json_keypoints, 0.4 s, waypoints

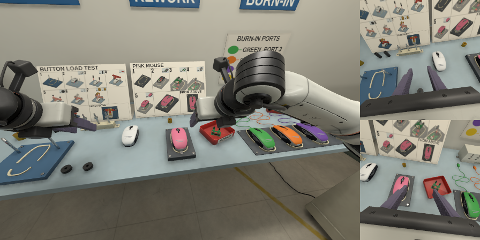R 498 -91 142, 63 9 -77, 14 -99 0, 88. L 463 322 142, 64 9 -76, 15 -99 0, 50. Base. Head 0 36. Camera 158 0 398, 81 0 -59, 0 -100 0
{"right": {"points": [422.9, -102.0, 234.3, 490.5, -37.6, 141.7, 506.1, -144.3, 141.6]}, "left": {"points": [386.4, 310.9, 233.6, 468.5, 287.4, 142.3, 458.3, 356.6, 142.2]}, "base": [0.0, 0.0, 0.000], "head": [0.000, 0.628]}

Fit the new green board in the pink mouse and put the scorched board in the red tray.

{"done": true}
